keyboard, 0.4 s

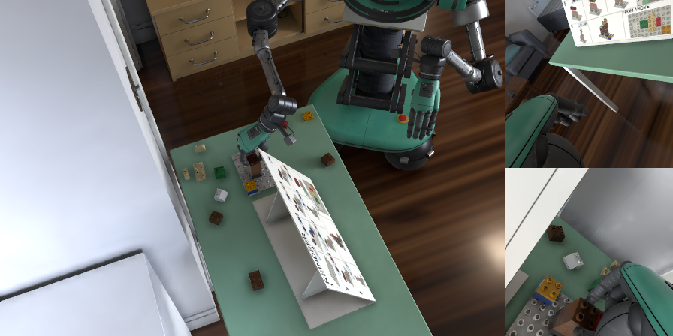R -117 1465 952, -1 100 -1, -94 -2 -34, 15, tips 15 27 124, 15 69 126, 6 45 63, -10 43 56, -22 42 51. L 357 1396 1026, 0 100 0, 27 0 96, 96, tips 15 12 123, 21 -106 124, 4 -106 125, -13 -107 122, -28 -104 102. Base. Camera 1546, -7 84 53, 100 8 0

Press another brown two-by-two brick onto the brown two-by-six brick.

R> r8 z8 thumb 0 -7 0 index 0 7 0 middle 0 0 2 ring 0 -1 1 little 0 -1 1
